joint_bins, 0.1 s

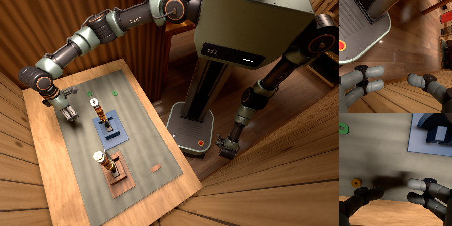R joints 6 64 75 65 -92 -68, 409 -620 865, -3 4 -100, 59 81 1, 33, tips 0 -26 130, 12 25 131, -12 25 131. L joints 4 -6 44 -15 -95 -31, 175 217 544, -70 18 -69, -50 56 66, 33, tips 0 26 130, 12 -24 130, -12 -25 130. Torso joints 703. Base. Camera 665 -149 1547, -49 -4 -87, -24 97 9

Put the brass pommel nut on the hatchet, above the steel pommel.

128 128 125 128 129 116 67 128 128 128 128 128 128 128 128 128 128 128 128 128 128 128 66 128 128 128 128 128 128 128 128 128 128 128 128 128
